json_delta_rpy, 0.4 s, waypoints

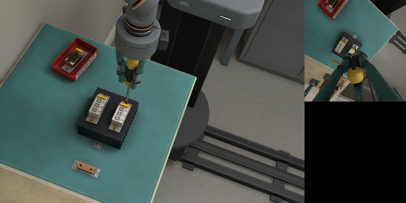R 485 -75 1039, 0 0 -100, -98 21 0, 28. Base. Camera 1113 77 1915, -55 -7 -83, -33 93 14

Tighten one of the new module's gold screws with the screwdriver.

{"arm": {"position": {"x": -0.9, "y": 1.3, "z": -2.7}, "rotation": {"roll": 0.2, "pitch": 0.1, "yaw": 38.0}, "grip": 0.15}}
